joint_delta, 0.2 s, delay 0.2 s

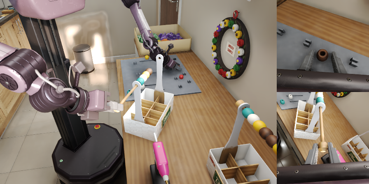R joints 70 65 -93 82 -35 36 7, 552 -252 271, 24 74 -63, 88 10 46, 23. L joints 23 50 -76 67 8 -57 -58, 452 502 24, 39 66 -64, 86 -51 0, 42. Torso joints 887. Base. Camera 874 -604 656, -46 68 -57, 85 53 -5

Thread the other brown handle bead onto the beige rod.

R499500500499501502500490 L500500500501500499500481 B500500500
